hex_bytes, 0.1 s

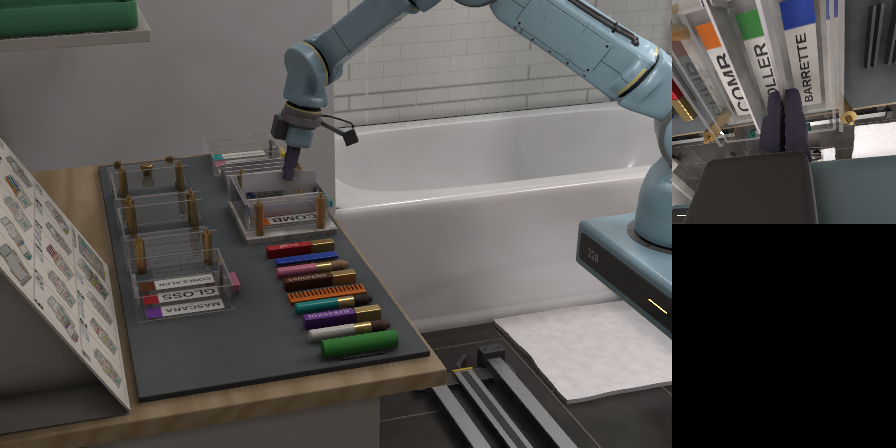R -90 575 1583, -25 97 -7, -26 0 97, 2. Base. Camera 665, 0 39 92, 100 1 0

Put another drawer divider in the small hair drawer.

7FF7FA8307FC7D7800FFF800800800
